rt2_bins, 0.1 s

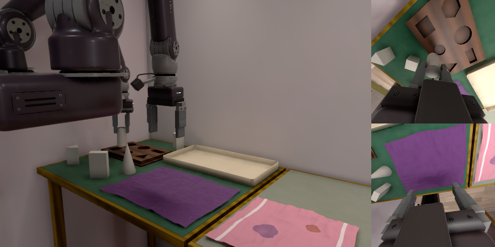R 330 -118 194, 0 0 -100, 0 -100 0, 94. L 461 257 123, -2 0 -100, 71 -70 -1, 36. Base. Camera -225 -650 361, 76 63 -19, 64 -77 0

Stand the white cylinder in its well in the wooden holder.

0 128 128 128 128 128 128 0 134 128 123 128 128 128 184 128 128 128
